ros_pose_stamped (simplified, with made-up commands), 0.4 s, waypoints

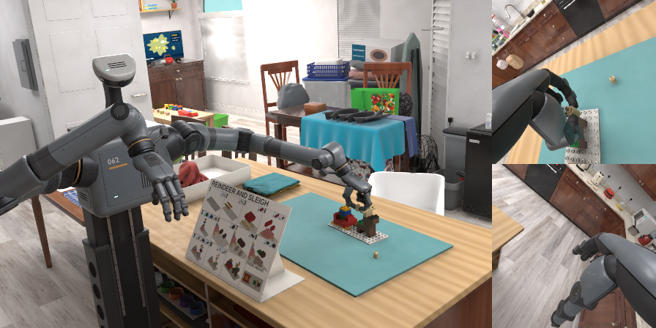R 495 -102 409, 0 0 -100, 100 0 0, 96, tips 17 -13 122, 29 106 123, 6 107 125, -18 107 121. L 443 675 134, 0 0 -100, -94 -35 0, 3, tips 16 -32 107, 25 -57 109, 6 -44 65, -13 -41 57. Base. Camera 1529 -655 862, -75 58 -30, 63 77 -8
right_pose: {position: {x: 0.4949, y: -0.1022, z: 0.4086}, orientation: {x: 0.707, y: 0.707, z: 0.000, w: 0.000}}
right_gripper: {position: 0.0960}
right_thumb: {thumb_x: 0.0168, thumb_y: -0.0127, thumb_z: 0.1219}
right_index: {index_x: 0.0291, index_y: 0.1060, index_z: 0.1235}
right_middle: {middle_x: 0.0056, middle_y: 0.1070, middle_z: 0.1246}
right_ring: {ring_x: -0.0180, ring_y: 0.1068, ring_z: 0.1211}
left_pose: {position: {x: 0.4427, y: 0.6746, z: 0.1344}, orientation: {x: 0.821, y: -0.572, z: -0.002, w: 0.002}}
left_gripper: {position: 0.0026}
left_thumb: {thumb_x: 0.0162, thumb_y: -0.0315, thumb_z: 0.1071}
left_index: {index_x: 0.0249, index_y: -0.0572, index_z: 0.1092}
left_middle: {middle_x: 0.0056, middle_y: -0.0441, middle_z: 0.0652}
left_ring: {ring_x: -0.0134, ring_y: -0.0411, ring_z: 0.0575}
base: {forward: 0.0000, left: 0.0000, turn_left: 0.000}

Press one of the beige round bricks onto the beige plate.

right_pose: {position: {x: 0.4950, y: -0.1023, z: 0.4086}, orientation: {x: 0.707, y: 0.707, z: 0.000, w: 0.000}}
left_pose: {position: {x: 0.4407, y: 0.7087, z: 0.1348}, orientation: {x: 0.832, y: -0.555, z: -0.001, w: 0.003}}
left_gripper: {position: 0.0000}
left_thumb: {thumb_x: 0.0194, thumb_y: -0.0425, thumb_z: 0.1031}
left_index: {index_x: 0.0238, index_y: -0.0462, index_z: 0.1022}
left_middle: {middle_x: 0.0056, middle_y: -0.0451, middle_z: 0.0632}
left_ring: {ring_x: -0.0134, ring_y: -0.0432, ring_z: 0.0562}
base: {forward: 0.0001, left: 0.0001, turn_left: 0.000}
